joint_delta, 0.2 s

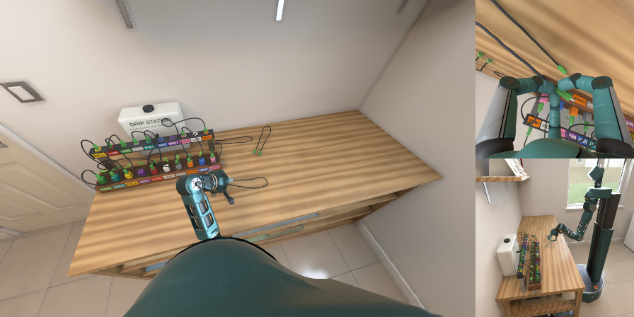R joints -12 10 123 -54 -108 -90, 492 -30 83, 51 -11 -86, 11 99 -6, 7, tips 0 -8 133, 13 7 137, -11 6 137. Torso joints 638. Base. Camera 104 -18 709, 62 -15 -77, -24 -97 0

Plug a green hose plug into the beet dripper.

R369458541383580488493t500506495i480488484m519489484 B500500500
